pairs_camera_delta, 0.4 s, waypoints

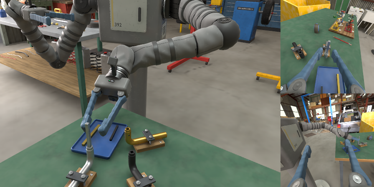R -330 -309 938, 90 26 -34, -42 38 -82, 124. L -120 88 595, -29 79 -54, -95 -15 28, 34. Camera 1326, 2 -89 -45

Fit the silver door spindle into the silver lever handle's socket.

R: position x=+0 y=+0 z=+0 | L: position x=+19 y=-81 z=+20 rotation rx=-0.1 ry=-0.4 rz=-0.1 grip=+16
